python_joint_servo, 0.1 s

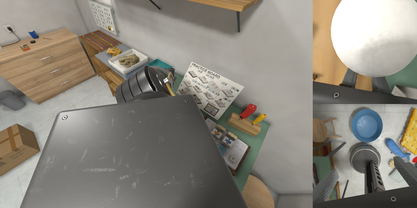R joints 167 61 -135 140 -83 40 -162, 310 -400 545, 0 0 -100, -64 -77 0, 110. L joints 35 54 -124 10 -9 50 47, 286 789 25, 0 0 -100, 82 57 -1, 24. Torso joints 934. Base. Head 80 52. Camera 63 74 822, 11 60 -79, 98 -17 0
right.servo_j([2.909, 1.056, -2.359, 2.444, -1.455, 0.699, -2.833])
right.gripper.move(0.110)
left.servo_j([0.609, 0.934, -2.168, 0.182, -0.165, 0.873, 0.817])
left.gripper.move(0.024)
torso.move(0.934)
base.move(0.000, 0.000, 0.000)
head.move(1.395, 0.911)

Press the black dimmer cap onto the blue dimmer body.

right.servo_j([2.909, 1.057, -2.359, 2.446, -1.455, 0.699, -2.832])
left.servo_j([0.738, 1.040, -2.144, 0.417, -0.307, 0.740, 0.677])
left.gripper.move(0.000)
